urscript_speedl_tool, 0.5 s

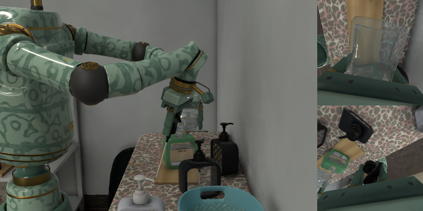R 22 308 1059, -27 95 15, -44 2 -90, 33. L 84 380 1345, 3 100 6, 96 -1 -27, 95. Base. Camera 1260, -1 22 98, 100 3 0

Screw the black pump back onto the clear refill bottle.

speedl(in_tool([0.000, 0.000, 0.000, 0.00, 0.00, 0.00]), a=5) # right
rq_move(200) # right
speedl(in_tool([0.000, 0.000, 0.000, 0.00, 0.00, 0.00]), a=5) # left
rq_move(60) # left
set_base([0.000, 0.000, 0.000])
